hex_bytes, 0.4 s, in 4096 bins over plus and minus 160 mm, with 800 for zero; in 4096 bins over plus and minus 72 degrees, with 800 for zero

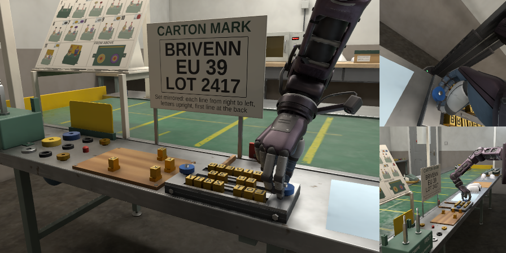R 149 215 452, -1 100 -1, -70 -1 -72, 24, tips 5 21 103, 19 61 105, 4 54 103, -8 37 47, -18 35 42. Base. Camera 242, 0 24 97, 100 1 0

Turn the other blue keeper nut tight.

8008008008008008009228237F08168007CA80181682C8168017DD84E7FE7F1824800800800
